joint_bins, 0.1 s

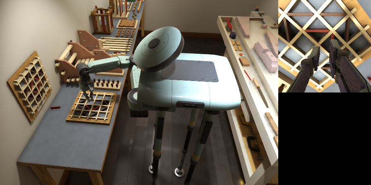R joints 85 102 -74 119 -72 98 -98, 593 -159 131, 0 0 -100, 71 70 0, 17. Torso joints 615. Base. Camera 129 835 1133, 9 -73 -68, -99 -11 -1

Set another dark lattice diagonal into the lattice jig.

128 128 128 128 128 128 128 37 128 127 124 128
